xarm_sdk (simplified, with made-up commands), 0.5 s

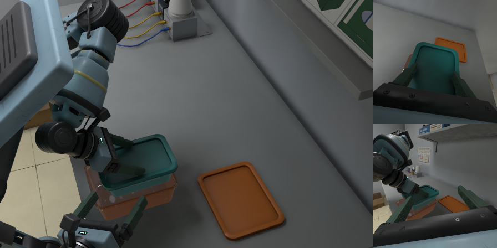R 425 -138 1065, 40 91 -7, 87 -36 32, 110. L 438 63 967, 73 27 -63, 35 -94 1, 85. Camera 558 -712 1842, 1 71 -70, 100 -1 0
right.set_servo_cartesian([425.2, -138.3, 1065.1, 102.1, -70.6, 144.9])
right.set_gripper_position(850)
left.set_servo_cartesian([437.9, 63.4, 967.2, 179.1, -51.3, 21.1])
left.set_gripper_position(659)

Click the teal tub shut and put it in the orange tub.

right.set_servo_cartesian([425.4, -138.2, 1065.0, 102.1, -70.6, 144.8])
left.set_servo_cartesian([419.1, 79.8, 915.9, 179.5, -50.7, 20.4])
left.set_gripper_position(704)
